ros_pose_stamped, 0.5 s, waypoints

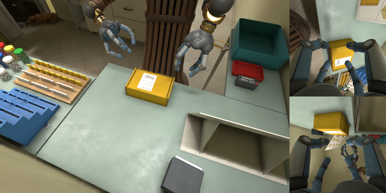R 423 -229 966, 55 74 -39, -48 66 57, 79, tips 0 -49 179, 49 0 179, 0 49 179, -49 0 179. L 520 84 960, 28 -27 -92, 83 55 10, 78, tips 0 49 179, 49 0 179, 0 -49 179, -49 0 179. Base. Camera 1066 -53 1463, -57 -6 -82, -12 99 1
right_pose: {position: {x: 0.4228, y: -0.2291, z: 0.9662}, orientation: {x: -0.109, y: 0.828, z: 0.397, w: 0.382}}
right_gripper: {position: 0.0791}
right_thumb: {thumb_x: 0.0000, thumb_y: -0.0494, thumb_z: 0.1787}
right_index: {index_x: 0.0489, index_y: 0.0001, index_z: 0.1791}
right_middle: {middle_x: 0.0001, middle_y: 0.0493, middle_z: 0.1790}
right_ring: {ring_x: -0.0493, ring_y: 0.0000, ring_z: 0.1787}
left_pose: {position: {x: 0.5199, y: 0.0837, z: 0.9602}, orientation: {x: 0.472, y: 0.859, z: -0.049, w: 0.193}}
left_gripper: {position: 0.0783}
left_thumb: {thumb_x: 0.0000, thumb_y: 0.0489, thumb_z: 0.1792}
left_index: {index_x: 0.0491, index_y: 0.0001, index_z: 0.1787}
left_middle: {middle_x: 0.0000, middle_y: -0.0490, middle_z: 0.1787}
left_ring: {ring_x: -0.0491, ring_y: 0.0000, ring_z: 0.1788}
base: {forward: 0.0000, left: 0.0000, turn_left: 0.000}

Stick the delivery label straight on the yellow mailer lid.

finished: true
